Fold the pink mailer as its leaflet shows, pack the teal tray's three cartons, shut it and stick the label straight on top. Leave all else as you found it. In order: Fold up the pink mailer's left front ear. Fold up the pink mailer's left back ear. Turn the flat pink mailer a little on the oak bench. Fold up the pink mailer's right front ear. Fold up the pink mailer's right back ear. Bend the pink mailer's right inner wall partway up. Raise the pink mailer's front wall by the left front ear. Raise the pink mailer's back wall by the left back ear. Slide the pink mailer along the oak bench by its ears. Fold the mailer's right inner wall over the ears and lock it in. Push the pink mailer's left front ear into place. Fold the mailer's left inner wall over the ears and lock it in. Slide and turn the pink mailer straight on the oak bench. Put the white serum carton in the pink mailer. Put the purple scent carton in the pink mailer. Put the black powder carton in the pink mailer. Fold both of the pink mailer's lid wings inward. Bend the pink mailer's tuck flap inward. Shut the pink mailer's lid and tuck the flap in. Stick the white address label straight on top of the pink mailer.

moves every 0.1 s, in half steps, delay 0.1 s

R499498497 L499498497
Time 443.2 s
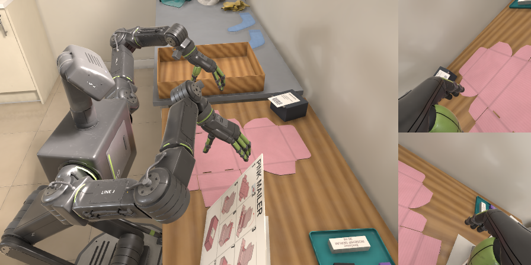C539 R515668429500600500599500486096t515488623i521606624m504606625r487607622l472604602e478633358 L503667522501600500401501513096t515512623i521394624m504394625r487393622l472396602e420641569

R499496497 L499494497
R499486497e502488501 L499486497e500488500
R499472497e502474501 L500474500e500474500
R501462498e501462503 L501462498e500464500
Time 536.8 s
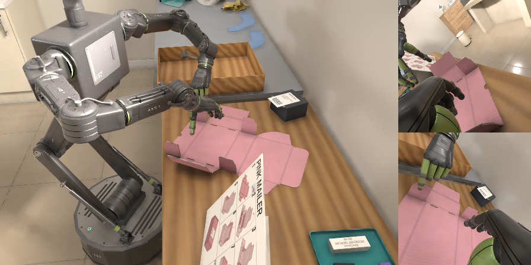C539 R500681483504600505567494574096t515488623i521602626m504606625r488607622l473602603e424625412 L494696538500598482533517593048t515497624i515412623m506457575r490460566l479461560e472644634

R507576538492508505500e540522537 Lt500489484i501511486e497502501
R502582515e525540525 L498496496t501489487i501510492
R500586507e514548516 L496498495t500491495i499499500
R500584504e510546514 Lt500493497i501505498m500500498r500500499l500499499
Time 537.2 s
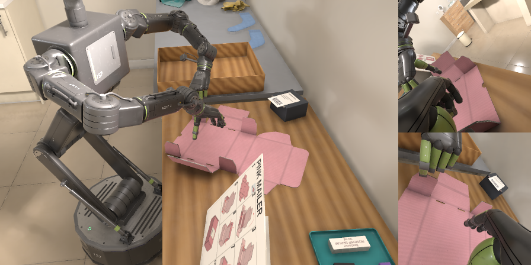C539 R502698491499600500571501571096t515488623i521602626m504606625r488607622l473602603e434627421 L493698538501598481533518593026t516483607i516426608m506457575r490460566l479461560e471645635

R498580506 Lt501496499i501504499m500500499r500499500l501500500e503494499
R500564504 Lt501498499r500499500
R500546500 Li500501501m500500501r500500501l500500501
R497538498 Lt500497499i501506499m501500500r500500499l500500499
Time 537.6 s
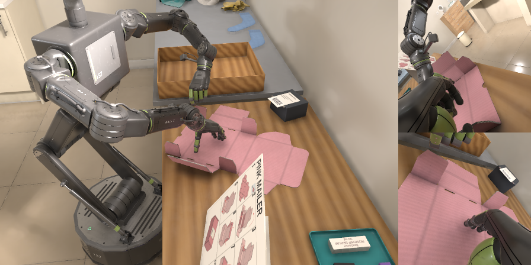C539 R502715492499600500571500571096t515488623i521602626m504606625r488607622l473602603e436636425 L493698538501598481533518593020t517478606i517429607m506457573r490459566l479461560e471644635

R497526498 Lt501488496i502514495m500500497r500500497l500500498
R495524497 Lt500497499i500503499m500499500r500500499l500500499
Lt500503501i499494502m500500501r500500501l500500501
Ri500505498m499502501
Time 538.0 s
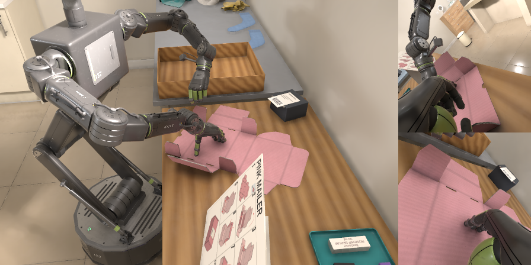C539 R502717492503600502571497571096t515487623i521602626m505605624r488607622l473602603e436640425 L493698538501598481533517593010t517471604i518437605m506456573r490460565l479461558e472644635

Ri500506498m499503501 Lm500500501
Rt501501500i500507497
Ri500505498
Ri500501500m499504502
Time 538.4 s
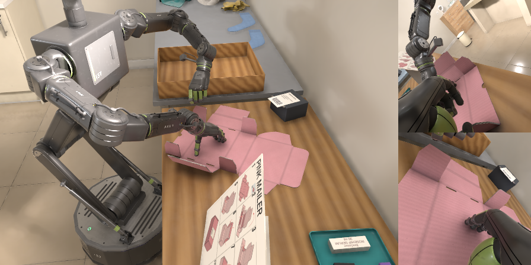C539 R503717492503600502571497571096t515487623i521605624m504604624r488607622l473603603e436640425 L493698538501598481533517593018t517476606i517430607m506456574r490460566l479461559e472644635

R493520496m499505502
hold
Rm499505501
Rt500501500
hold
Rt500502500m498505500
hold
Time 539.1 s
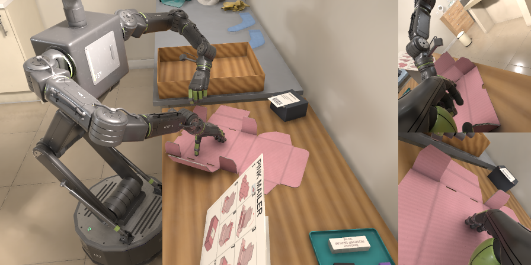C539 R503717492503600502571496571096t515488622i521606624m504606625r488607622l472603603e436640425 L493698538501598481533517593018t517476606i517430607m506456574r490460566l479461559e472644635

Rt501504501 L504500498
hold
hold
hold
Rm499503501
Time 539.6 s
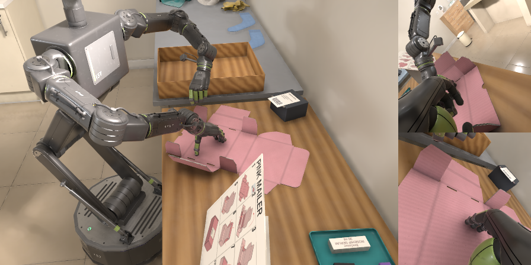C539 R503717492502600502571497571096t515489623i521606624m504608625r488607622l472603603e436640425 L493698538501598481533517593018t517476606i517430607m506456574r490460566l479461559e472644635

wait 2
Rm499502501
hold
Rm500501501
hold
Rt502502500
Rm500500501
Rt501502501
Rt501503501
Rm499499500
Rm499499500
Rt501503501m499498501
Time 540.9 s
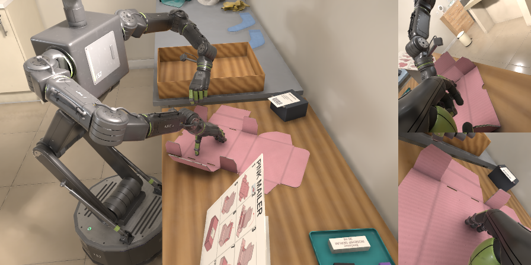C539 R503717492502600501571497571096t515490623i521606624m504608625r488607622l472603603e436639425 L494698538501598481533518593018t517476606i517430607m506456574r490460566l479461559e472644635

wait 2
Rt501502500m500497501
hold
Rm500497502
Rt501503501m500496502
L501506498t500496500i500505500
R492524495497502505500 L502526501
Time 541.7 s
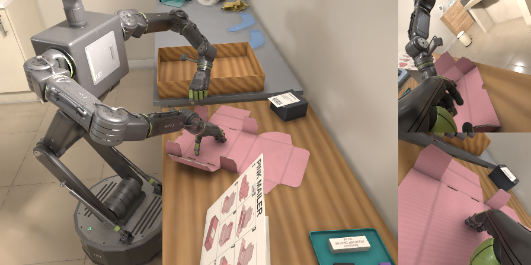C539 R503717492502600501571497571096t515489622i521606624m504608625r488607622l472603603e436639425 L494698538501598481533518593018t517476606i517430607m506456574r490460566l479461559e472644635

R492526495m500495502 L502544504t500496500i500505500
L505552503500502500500i500505500
L504544500t500499501i500505500
L502536494i501505500
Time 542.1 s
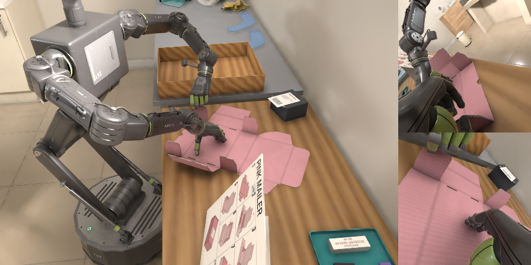C539 R503717492503600501571497570096t515489623i521606624m504608625r488607622l472603603e436640425 L494706539501598481534518592005t518467601i518437608m506456574r490460566l479461559e472647634

Rm500494503 L499514487t500499502i501505500
Lt500497501i500505500
L500508496t500496500i500505500
Lt500496500i500505500
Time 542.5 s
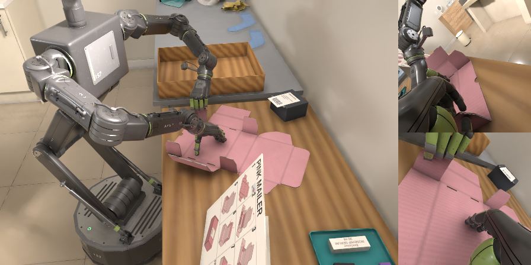C539 R503717492503600501571497570096t515489623i521606624m504608625r488607622l472603603e436640425 L494708538501598481534518592003t517468606i518443608m507457570r490460566l479461559e472649633

Rt502502500 Lt500496500i501505500
Rm500493502 Lt500498498i500502498
Rt502503501 Lt501491495i502508494m500500502r500500498l500500498
Lt502483490i503513490m500500499r500500497l501500497
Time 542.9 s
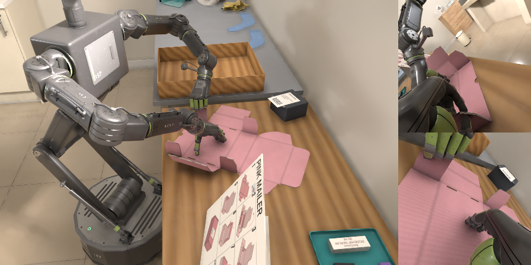C539 R503717492503600501571497570096t515489622i521606624m504608626r488607622l472603603e436640425 L494708538501598481534518592000t517466606i519448607m507456570r490460566l479461559e472649633

Rt503504501 Lt503479487i503515489m500500498r500500497
Lm500500497r500500497l501499497
Lt503478486i503516489m500500497r500500497
Rm500493501 Lm500500497r500500497l500500498
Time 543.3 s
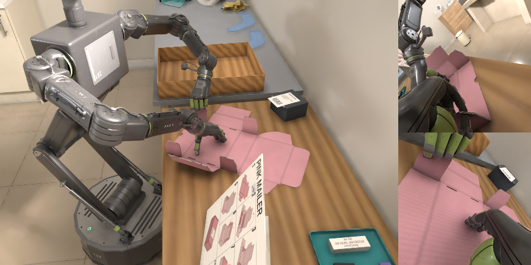C539 R503717492503600501571497570096t515489622i521606624m504608625r488607622l472603603e436640425 L494708538501598481534517592000t517464606i520450605m507456567r490460562l479460556e472649633

Rm500492501 Lm500500497r500500497l500500498
hold
Li504517488m500499498r500499497l500499498
R492526495m500491502
hold
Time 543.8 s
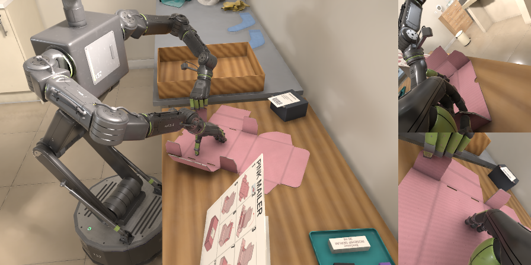C539 R503717492503600501571498570096t515489622i521606624m504608624r488607622l472603603e436640426 L494708538501598481534517592000t517464606i520450605m507455563r490459558l479460552e472649633

Lr499499499l500499499
Rm500490503
hold
L507506497r500499499
L520496491
L535486482
L547484475
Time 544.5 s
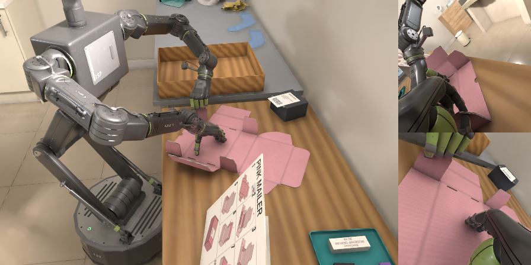C539 R503717492503600501571497570096t515489622i521606624m503608625r488607622l472603603e436640425 L495708538500598481534517592000t517464606i520450606m507454563r490458556l478459551e473649632

Rm501489502 L553488472
L555494473i504518485
Rm503490503 L555502473
L552514474t503480488
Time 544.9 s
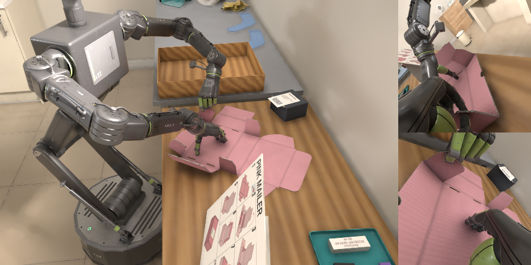C539 R503717492503600501572497570096t516489622i521606624m501606625r488607622l472603603e436640425 L504704533500598481535517592000t517463605i519449607m507454563r490458556l478459551e477651626

Rm504490503 L545524477e522512464
L538530481
Rm505490502 L528530485
Rt501504501 L514522492
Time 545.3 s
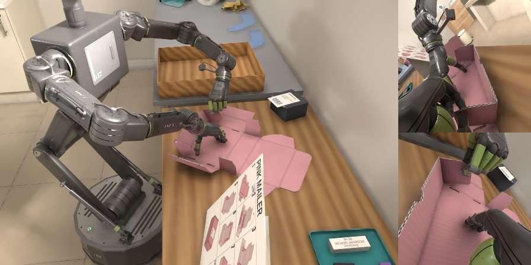C539 R503717492503600501572497570096t516489622i521606624m502606626r488607622l472603603e436640425 L513706529500598481534518592000t515462603i520448608m507454563r490458556l478459551e482654619

Rm504490502
Rt500504501m504490502
Rt499504501m504491502
Lt506482491
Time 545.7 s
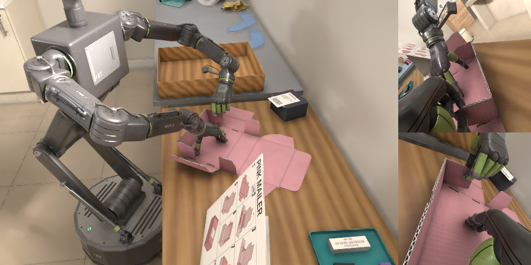C539 R504717492503600501572497569096t517488622i521606624m504606625r488607622l472603603e436640425 L516708528500598481534518592000t515462603i520448608m507454563r490458556l478459551e483655617

Rm504491502
Rt498505501
hold
Rm504492502
hold
Rt497505501
hold
hold
Rm505492502
Rt497505501
Rt496505501 Lt507482492i505520483
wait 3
Rm504493502
Rt495504500 L496510500
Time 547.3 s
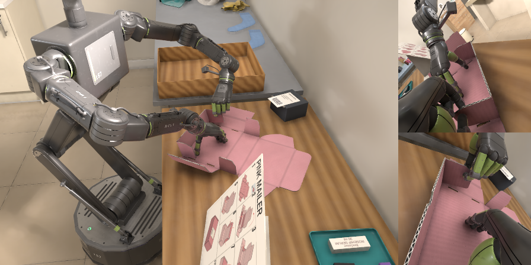C539 R504717492503600501573497569096t516489622i521606624m504606625r488607622l472603603e436640425 L516708528500598481534518592000t515462603i519448608m507455563r490458556l478459551e483655617

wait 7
Rt495504500
hold
hold
hold
hold
hold
Lt508482492i505520482
hold
hold
Rt496503501
hold
hold
Rm504494501
hold
hold
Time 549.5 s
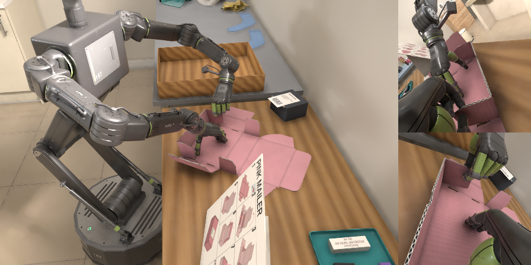C539 R504717492503600501573497569096t515489622i521606624m504605625r488607622l472603603e436640425 L516708528501598481534518592000t515462603i519448608m507455563r490458556l478459551e483655617

Rm503495502
Rt498503500
Rm502496502 Lt506489496i503513489
Rt499503500m501496502 Lt501498500i500503499
Rm501496503 Lt500502500i500498501
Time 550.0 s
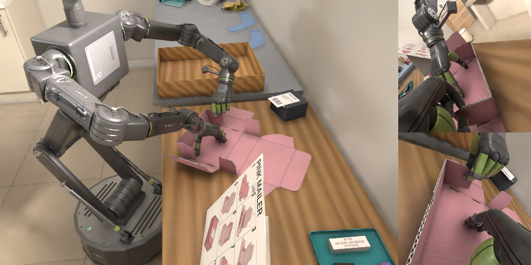C539 R503717492503600501572497569096t514490622i521606624m506605625r488607622l472603603e436640425 L516708528501598481534518592000t515462603i519448608m507455563r490458556l478459551e483655617

Lt499504501i500496501
Rt499502501m500496503 Lt499508500i499488500m500500502r500501501l500501501
Rt500502501 Lt500514502i498482499m500501504r500503503l500501504
Rm500497502 Lt501510502i498486499m500501508r500502506l500501503
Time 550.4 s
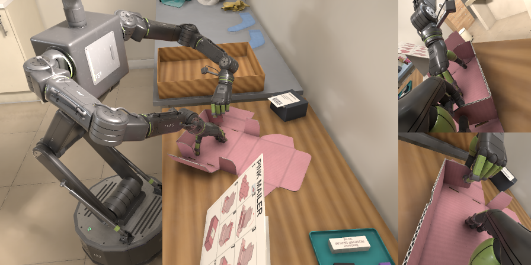C539 R503717492503600502572497570096t514490622i521606624m505605626r488607622l472603603e436640425 L515708528501598481534518592003t515466604i519443608m507454562r490458556l478459551e483655617

Lm500502512l501501506
Rt501502500m500498501 Lt501501501m499501509r500500503l501501504
Lm499500508r500500502l501501504
Rt502502501m500499501 Lt501501500m499499509r500500502
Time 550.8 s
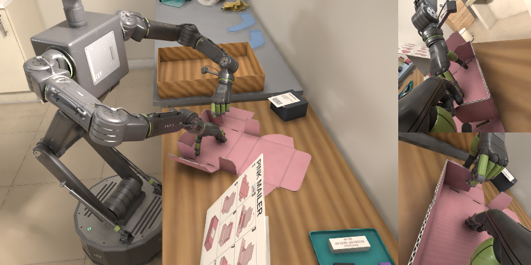C539 R503717492503600502571497570096t514490622i521606624m505605626r488607622l472603603e436640425 L515708527501598481534518592018t516476606i517429607m506456571r490460562l479461557e483655617

Rt502502501 Lm500500508r500500502
L506506499m500500506r500500502
Rt503502500 L524502489503502499500m500500504r500500502
Rm499499501 L541494476504502498500m500501501
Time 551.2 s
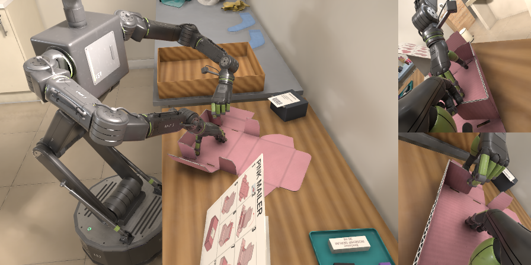C539 R503717492503600501571497570096t514490623i521606624m505605625r488607622l472603603e436640425 L516708527501598481534518592020t517477606i517429607m506456579r490460565l479461559e483655616

Rt503502501 L552484469504502498500i500501500m500501498
Rm499500501 L552474469503498499500m500501494
Rt504502501 L553460472500492500500m500499496
L555452473498488499500m500500497
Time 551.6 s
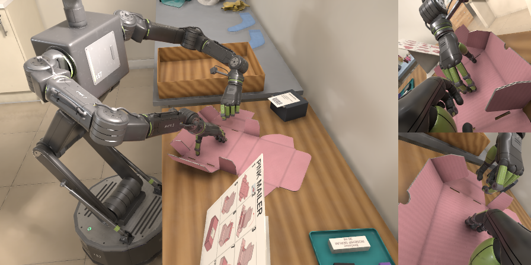C539 R503717492503600501571497570096t514490622i521606624m504605625r488607622l472603603e436640425 L526705522501599483535515593019t517477606i517429607m506457578r490460566l479461559e488655606

L559454471497486501500m500500498
Rm499501502 L562466468497486501500
Rt504502501 L569488465498490499500e521486433
Rt505502501 L569504465498492499500e521484421
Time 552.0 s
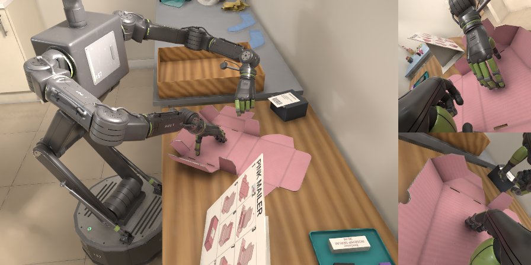C539 R503717492503600501571497570096t514490623i521606624m504605625r488607622l472603603e436640425 L539696515502598482525517595019t517477606i517430607m506456574r490460566l479461559e493652596

L559508471500494500500
Rm499502501 L541508481501496498500
Rm498502501 L521504489
hold
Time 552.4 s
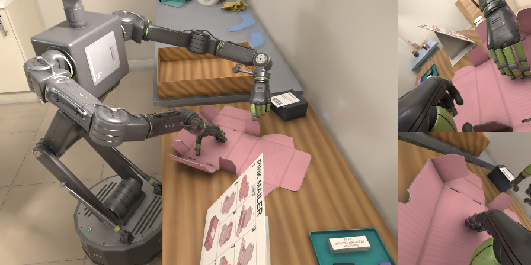C539 R503717492503600502571497571096t515490623i521606624m505605626r488607622l472603603e436640425 L551698509502598481521518596019t517477606i517430607m506456574r490460566l479461559e496649580

Rt505501500
Rm498503500
hold
hold
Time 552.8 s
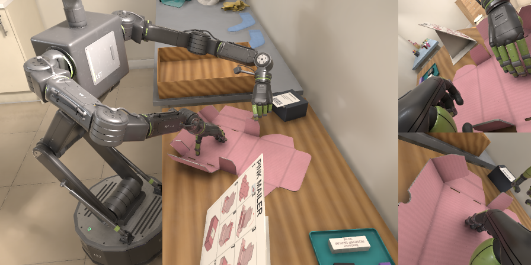C539 R503717492503600501571497571096t515491623i521606624m504606625r488607622l472603603e436640425 L552698509503598482521517596019t517477606i517430607m506456574r490460566l479461559e496649579

Rt506501500 L497500501
hold
L499500502
hold
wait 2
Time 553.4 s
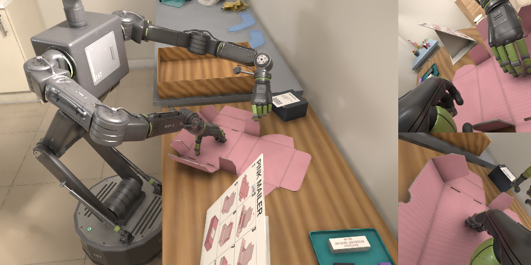C539 R503717492503600501571497571096t515491622i521606624m504606625r488607622l472603603e436639425 L552698509503598482521517596019t517477606i517430607m506456574r490460566l479461559e496649579

Rt506501501
Rt507501501
Rm498503501
hold
Rt507501500
hold
Rm497503501
hold
Rt505501500
hold
Rt504501500m498503501
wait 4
Rt503501501
hold
hold
hold
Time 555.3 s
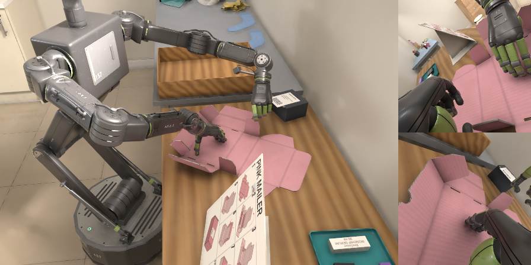C539 R503717492503600501571497571096t516490623i521606624m504606625r488607622l472603603e436640425 L552698509503598482521517596019t517477606i517430607m506456574r490460566l479461559e496649579

Rm498504501
L499508502t500495500i500505500
L501530503
L504546505500502500500i500505500
Rt503501500 L504548505t501498500i501505500
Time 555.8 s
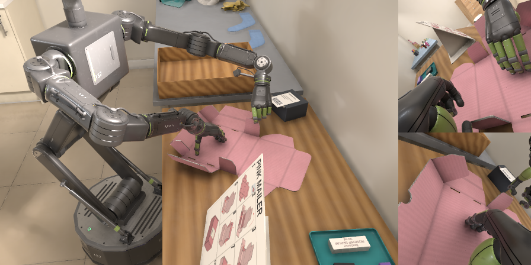C539 R503717492503600502571497571096t516490623i521606624m504606626r488607622l472603603e436640425 L552703509503598482521517596013t517473606i517434607m506457574r490460566l479461559e496650579

Rm499505500 L501538503i501505500
L498518496t500498500i500505500
L497502493t500497500i500505500
Lt500496500i500505500
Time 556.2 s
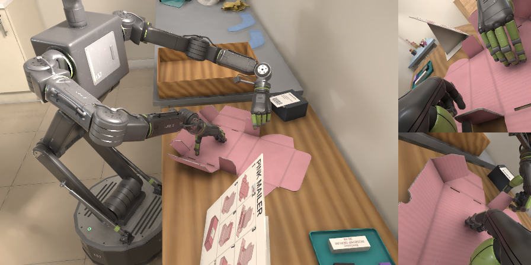C539 R503717492503600501571497571096t516490622i521606624m504606626r488607622l472603603e436640425 L552709509503598481522517596008t518471606i518439608m506457574r490460566l479461559e495653574

Lt500496500i501505500
Lt500501500i501505500
Rm498504500 Li501505500
Li500505500
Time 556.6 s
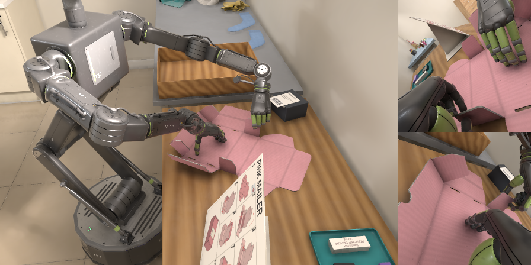C539 R503717492503600501571497571096t516490622i521606624m504606625r488607622l472603603e436640425 L552709509503598482522517596003t517469606i519445608m506456574r490460566l479461559e495653574

Lt500494498i500504497m500500499r500500499
Lt501485494i502510493m500500497r500500497l500500498
Lt503478489i504515488m500500497
Lt503478487i504515489m500500497r500500497l501500497
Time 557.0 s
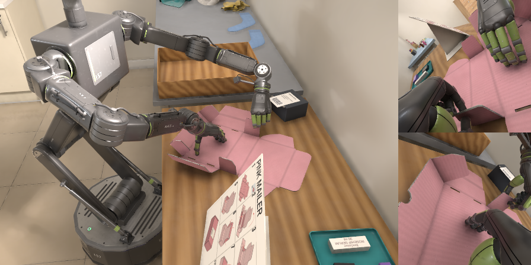C539 R503717492503600501571497571096t516490622i521606624m504606625r488607622l472603603e436639425 L552709509503598482522517596000t517466606i520450606m506456573r490460564l479461558e495653574

Lt503477485i504517487m500500497r500500497
Lm500500497r500500497l501499497
Lm500500497r500500497
L496498502498502499500m500500497r500500497l500500498
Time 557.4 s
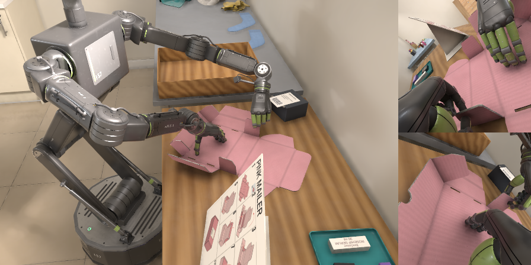C539 R503717492503600501571497571096t516490622i521606624m504606625r488607622l472603603e436639425 L552709509503598482522517596000t517465607i520450607m506455569r490460561l479460555e495653574

L481488512497508493500i504518485m500500497r500499497l500500498
L463480521495514485500
L451482528492516476500m500500497l500499498
L445488531489512472500e473514611
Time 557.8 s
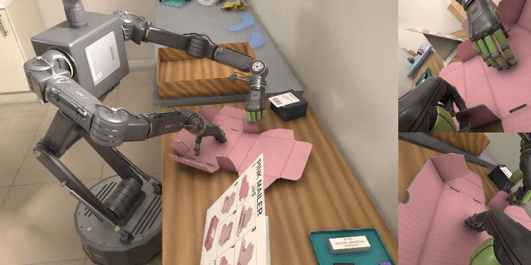C539 R503717492502600501571497571096t517490622i521606624m505608625r488607622l472603603e436639425 L548706511510597479531517593000t515464607i520450607m506455566r490460558l479460553e494654584

L440498531487504468500m500500497r499499499l500499499e466512611
Rm497498501 L438510527487500468500
L439526525488498471500
Rt502503500m497495502 L447538524488498474500t506480487r500498499l500499499
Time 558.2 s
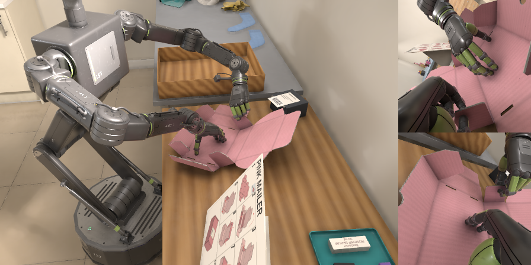C539 R503717492502600501571498571096t517489622i521606624m505612624r488607622l472603603e436639425 L537705517533589469538517591000t515463605i520449607m506455563r490459557l478459551e487657607

Rm497494502 L459546519492498479500i505519483
Rm497492502 L474546512495498485500
Rm498491503 L490536505i505519484
Rm500489503
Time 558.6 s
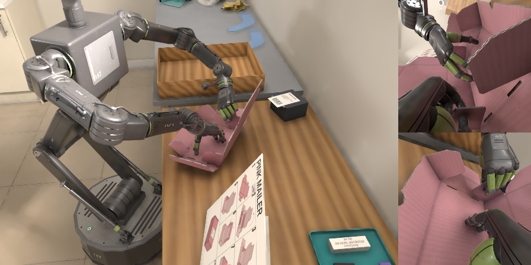C539 R502717492502600501571498571096t516490622i521606624m502613624r488607622l472603603e436640426 L530709521546581464538518591000t516463604i519449608m506455562r490457556l478458551e479660619

Rt502502501m501488503 L506518499
Rm501487503
Rm501486503
Rm501486503
Rm502485503 L502522504502496501500
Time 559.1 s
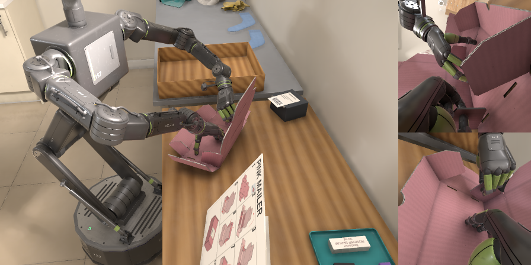C539 R503717492502600501571498570096t517489622i521606624m502611624r488607622l472603603e436640426 L530710521546581464539518590000t516463604i519449608m506455562r490457556l478458551e478660619

Rm502484503 L496530510502490501500
Rt501503500m502483503 L495530511
Rm502482503
Rm501481503 L505516503501498503500t505479486
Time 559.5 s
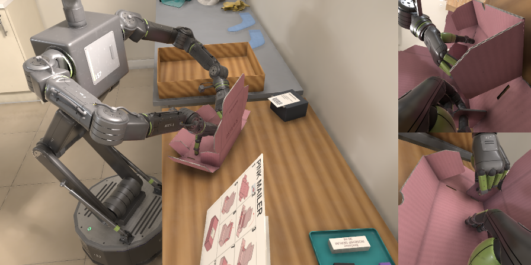C539 R503717492502600501571498570096t518489622i521606624m503611624r488607622l472603603e436640426 L528712522548581466535517592000t515463605i519449608m506454561r490457556l478458551e477660621

Rt500503501m501481503
Rt499503501
Rm502482502
L504516500
Rt499504501 L503520502
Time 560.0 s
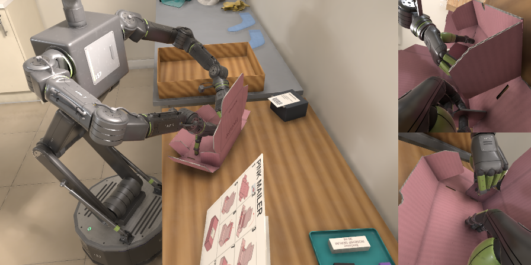C539 R503717492503600502571497570096t518488622i521606624m503605625r488607622l472603603e436640426 L528712522548581466535518592000t515463605i519449608m506454561r490457556l478458551e477660621

L503522502502498504500
Rt498504500 L503522502
Rm502489502
Rm502491503
Rt498503501
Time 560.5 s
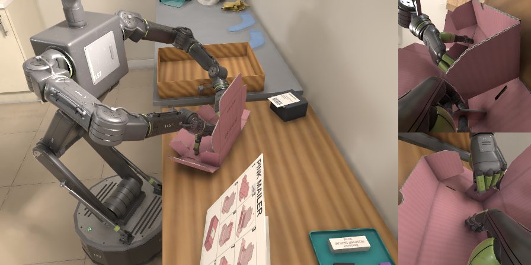C539 R503717492503600502572497570096t517489622i521606624m504602625r488607622l472603603e436640425 L528712523549581466535518592000t515463605i519449608m506454560r490457556l478458551e477660621

Rt497503501m502492503
Rm502493503
Rm502494502 Li504518485
Rm502495502
Rm502496502
Rt497503500m502497502
Rm502498502
Rt496502500m502499501
hold
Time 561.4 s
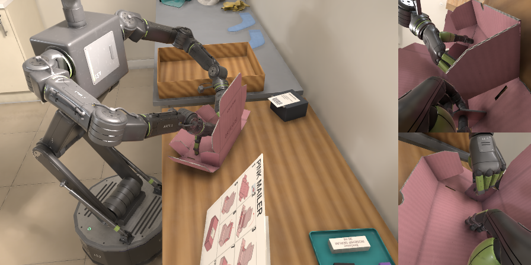C539 R503717492503600502572496569096t517490622i521606624m504603626r488607622l472603603e436640425 L528712523549581466535518592000t515463605i520449608m506454560r490457556l478458551e477660621

Rm502500501
hold
Rt496502500m502501501
Rm502502501
Rt495502500
Rm502502501 Lt507479485i504518486
Rm502503501
hold
Rm502504501
hold
Rt495501500m502505500
R495524497t496513503i500490501m501495500r500493500l500494503
R497508501t498520503i500484502m500489500r500488500l500490505
R499486502t498518502i500486501m500488500l500490505
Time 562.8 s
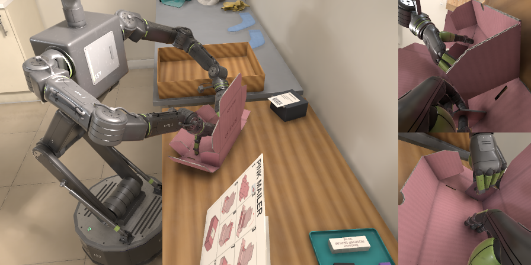C539 R502717492502600501572498569094t516493623i521599625m504605625r488602622l473598605e436640425 L528712523548581466535518592000t515463605i519449608m506454560r490457556l478458551e477660621

R502460501i500489500m500487501r500489500l500489503 Lt506480486i505519484
R504436498t501507500i500490500m500488500r500489500l500489501
R498422492t501506500i500490500m500488500r500489500l500487500e490450482
R490418486499498497500t500506500i500489500m500488500r500489500l500489500
